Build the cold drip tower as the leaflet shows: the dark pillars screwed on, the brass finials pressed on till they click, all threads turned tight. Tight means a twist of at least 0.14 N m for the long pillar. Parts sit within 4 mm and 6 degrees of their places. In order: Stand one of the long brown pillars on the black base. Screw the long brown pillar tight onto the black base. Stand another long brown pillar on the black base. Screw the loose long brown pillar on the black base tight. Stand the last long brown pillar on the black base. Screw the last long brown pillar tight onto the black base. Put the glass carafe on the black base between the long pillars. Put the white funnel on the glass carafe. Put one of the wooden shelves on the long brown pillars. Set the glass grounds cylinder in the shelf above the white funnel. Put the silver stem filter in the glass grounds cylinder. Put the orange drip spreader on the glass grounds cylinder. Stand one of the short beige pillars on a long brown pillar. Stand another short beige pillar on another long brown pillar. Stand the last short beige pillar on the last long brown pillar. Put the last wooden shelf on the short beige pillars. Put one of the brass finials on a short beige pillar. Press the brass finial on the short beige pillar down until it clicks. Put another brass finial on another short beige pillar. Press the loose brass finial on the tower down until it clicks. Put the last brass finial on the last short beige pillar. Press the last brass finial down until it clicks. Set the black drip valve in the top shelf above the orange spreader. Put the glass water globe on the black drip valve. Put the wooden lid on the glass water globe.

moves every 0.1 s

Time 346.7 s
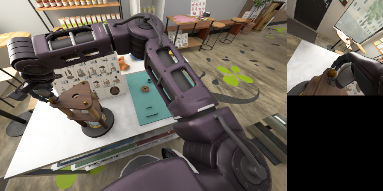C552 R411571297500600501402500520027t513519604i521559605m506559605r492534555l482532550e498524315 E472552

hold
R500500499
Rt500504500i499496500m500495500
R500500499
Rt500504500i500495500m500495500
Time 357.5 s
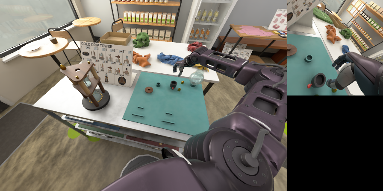C552 R556603379499600499471500596037t512515604i520564605m505565605r492534556l482533550e592549296 E472552

R545515524501510499500
R542515523501510499500
R538515522501509500500
R526517515501506500500
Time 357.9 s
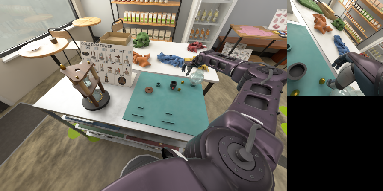C552 R574610388499600500485500599037t512515604i520564605m505565605r492534556l482533550e589551300 E472552

R514518508500503499500e490500512
R505514503e492498509
R500509501501501499500
hold
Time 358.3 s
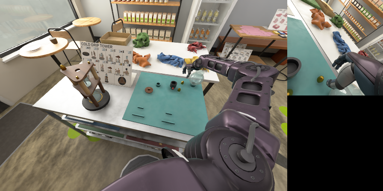C552 R577616390500600500487500599037t512515604i520564605m505565605r492534556l482533550e586551304 E472552

R499501499500500500500
R499499499
hold
hold
hold
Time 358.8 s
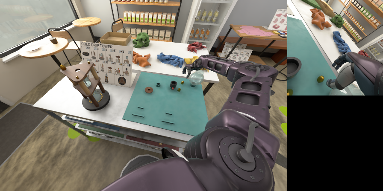C552 R577617390500600500486500599037t512515604i520564605m505565605r492534556l482533550e585552304 E472552

R498499498
R498498498
R498498499
hold
hold
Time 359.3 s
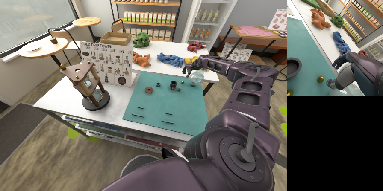C552 R576616390500600500486500599037t512515604i520564605m505565605r492534556l482533550e585551304 E472552

hold
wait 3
R499506499
R499513498
R500522499
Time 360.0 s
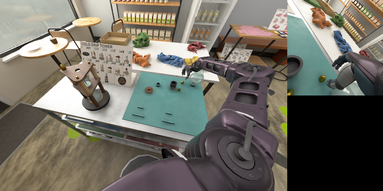C552 R576620390500600500486500599037t512515604i520564605m505565605r492534556l482533550e585552304 E472552

R500528499
R499530499
R499528499t500506500i500494500m500494500
R499522498t500512500i500488500m500488500
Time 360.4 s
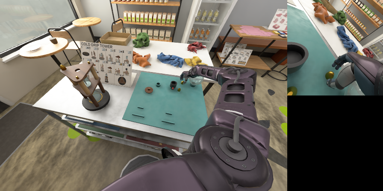C552 R576633390500600500486500599032t512517604i520562605m505562605r492534556l482533550e581558308 E472552

R500514498t500512500i500488500m500488500
R500508497t500506500i500494500m500494500
Rt501504499i499498499m500498499r500500499
R501504497t501509497i499497499m500496498r500500498l501500498
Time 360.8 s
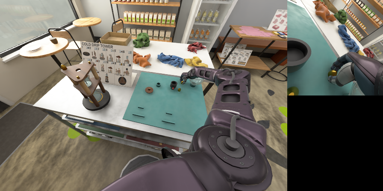C552 R577635391502600500486500599017t513524605i520553605m505555605r492534555l482533550e579560309 E472552

Rt501514495i499495498m500494497r500500497
hold
Ri499494498m500492497r500500498l501500498
Rt500511497m500491497r500500498
